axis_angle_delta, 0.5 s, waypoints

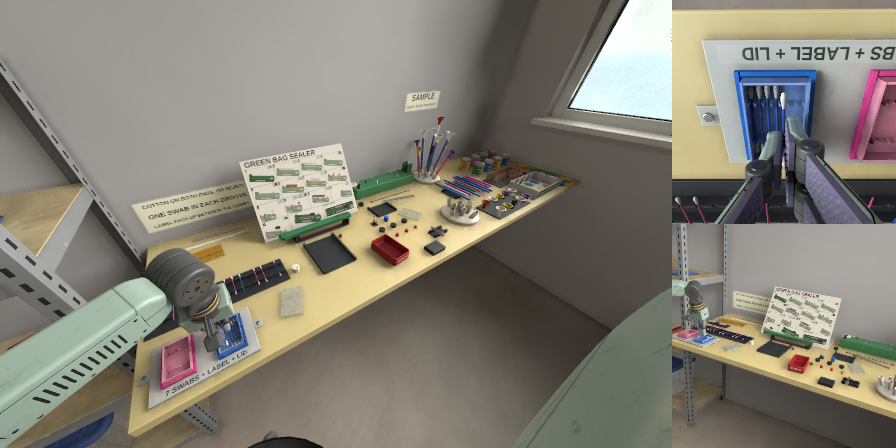R 609 43 47, 24 0 -97, 0 100 0, 1. Base. Camera 231 -44 556, 69 -41 -59, -51 -86 0

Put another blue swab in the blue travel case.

position: 0.0 0.1 -1.3; rotation: -0.03 -1.00 -0.06 0.2; gripper: 0.0
base: 0.0 0.0 0.0
